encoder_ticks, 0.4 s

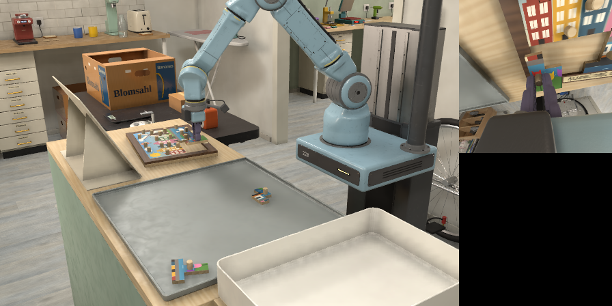R joints 14 36 -11 108 -1 43 -36, 515 -182 929, 0 0 -100, -11 -99 0, 11. Torso joints 542. Base. Camera 1135 1109 1417, -46 -81 -36, -86 50 -2
2208,2460,1928,3277,2040,2534,1642,11,542,0,0,2048

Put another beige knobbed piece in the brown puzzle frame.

2217,2483,1931,3281,2058,2504,1651,0,542,0,0,2048
